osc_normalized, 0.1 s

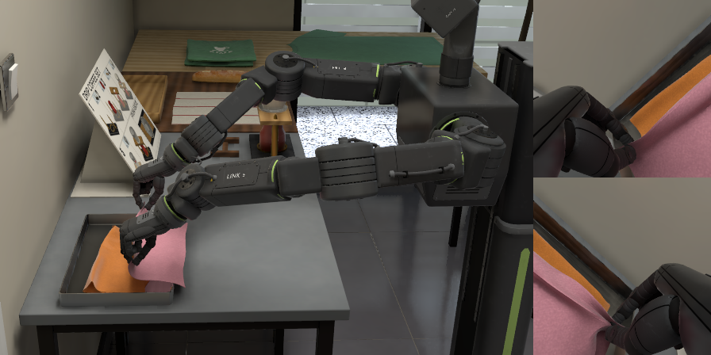R 698 -29 75, 17 -1 -98, 98 -1 17, 0, tips 13 32 104, 15 44 104, 6 38 53, -9 36 47, -18 35 43. L 701 204 74, 17 0 -98, -98 1 -17, 0, tips 12 -35 102, 15 -46 104, 5 -37 53, -8 -36 47, -18 -35 43. Base. Camera 561 1443 795, -8 -91 -41, -100 8 2

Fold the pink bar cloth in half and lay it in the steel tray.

[0.092, 0.000, -0.054, -0.001, -0.052, 0.003, 1.00, 0.000, 0.000, 0.000, 0.000, 0.000, 0.000, 0.000, 0.000, 0.000, 0.000, 0.000, 0.000, 0.000, 0.000, 0.000, 0.091, 0.000, -0.052, 0.000, -0.057, 0.000, 1.00, 0.000, 0.000, 0.000, 0.000, 0.000, 0.000, 0.000, 0.000, 0.000, 0.000, 0.000, 0.000, 0.000, 0.000, 0.000, 0.000, 0.000, 0.000]
